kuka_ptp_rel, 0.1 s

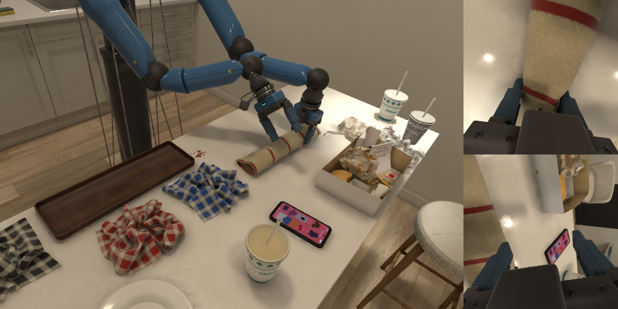R joints -33 29 82 -25 -70 -55, 681 64 1047, 74 0 -67, 67 -4 74, 94. L joints 1 40 57 0 -98 -95, 660 230 944, 0 0 -100, -100 7 0, 52. Torso joints 753. Base. Camera 1044 -642 1560, -49 61 -63, 73 68 9

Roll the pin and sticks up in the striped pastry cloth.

R: PTP_REL {A1 0.72, A2 0.99, A3 -0.24, A4 2.33, A5 -3.45, A6 -1.10}
L: GRIP(42.7)
